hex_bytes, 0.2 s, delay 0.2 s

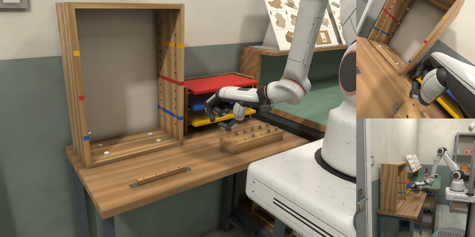R 134 385 986, -39 88 27, -74 -47 48, 3, tips 24 49 155, 25 84 156, 9 61 106, -14 57 94, -30 55 85. Base. Camera 480, 0 35 94, 100 0 0

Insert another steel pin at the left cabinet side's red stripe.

6356AF7E28B46C4714FA3800800800800800800800800800800800800800800800800800800
